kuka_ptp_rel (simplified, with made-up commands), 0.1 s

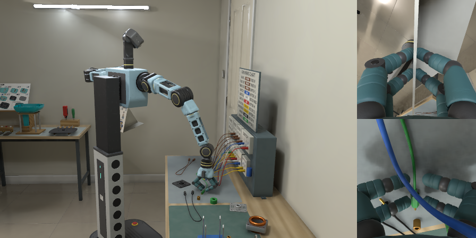R joints 21 85 -99 63 -40 25 -173, 129 -654 -1, -7 -4 -100, 51 -86 0, 13, tips 19 -15 108, 19 15 108, -19 16 108, -19 -15 108. L joints 93 111 -85 113 -87 112 2, 247 518 360, -25 0 -97, 97 0 -25, 0, tips 19 4 129, 19 -8 129, -19 -9 130, -19 3 129. Torso joints 845. Base. Camera -917 -1799 713, 59 78 -21, 80 -60 1

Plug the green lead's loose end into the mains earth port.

R: PTP_REL {A1 -2.84, A2 -0.02, A3 3.32, A4 0.00, A5 -0.97, A6 0.20, A7 0.51}
R: GRIP(14.0)
